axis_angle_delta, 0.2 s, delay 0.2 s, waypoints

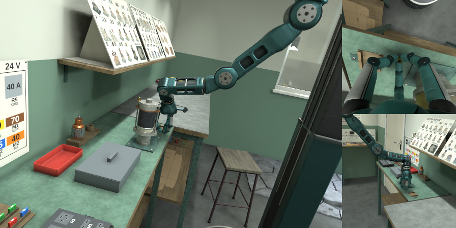R 525 -48 30, -1 0 -100, 16 99 0, 7, tips 0 -11 152, 11 6 152, -10 6 152. Base. Camera 273 985 462, 21 -93 -31, -95 -27 18

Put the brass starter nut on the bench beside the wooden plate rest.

position: -0.1 0.3 -1.3; rotation: -0.26 -0.96 -0.07 0.1; gripper: 0.0; thumb: 0.0 1.5 -0.8; index: -2.0 -1.1 -1.3; middle: 2.0 -1.1 -1.3
base: 0.0 0.0 0.0
